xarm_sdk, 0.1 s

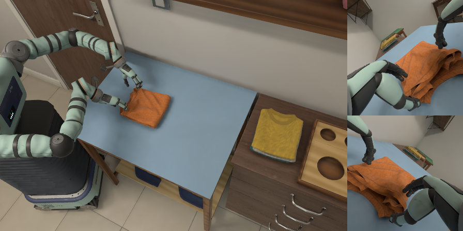R 558 59 57, 21 14 -97, 91 -38 14, 53, tips 13 7 104, 18 72 105, 3 72 105. L 611 179 57, 2 -25 -97, -89 44 -13, 52, tips 12 -7 104, 18 -72 105, 3 -72 105. Base. Camera 917 -712 1125, -8 55 -83, 100 0 -10
right.set_servo_cartesian([557.7, 59.2, 56.9, 171.6, -11.9, 69.0])
right.set_gripper_position(555)
right.move_thumb(12.9, 6.6, 104.3)
right.move_index(17.6, 71.9, 105.4)
right.move_middle(3.3, 71.6, 105.1)
left.set_servo_cartesian([611.0, 179.1, 57.3, -172.1, -11.9, -118.0])
left.set_gripper_position(552)
left.move_thumb(12.5, -6.9, 104.2)
left.move_index(17.6, -71.9, 105.4)
left.move_middle(3.4, -71.8, 105.1)
base.move(0.0, 0.0, 0.0)

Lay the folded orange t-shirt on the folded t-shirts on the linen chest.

right.set_servo_cartesian([558.1, 59.0, 43.1, 171.7, -12.0, 68.9])
right.set_gripper_position(556)
right.move_thumb(12.9, 6.5, 104.3)
right.move_index(17.5, 71.4, 105.3)
right.move_middle(3.4, 71.6, 105.0)
left.set_servo_cartesian([611.3, 178.9, 42.4, -172.1, -11.9, -118.1])
left.move_index(17.6, -72.1, 105.4)
left.move_middle(3.4, -72.0, 105.1)
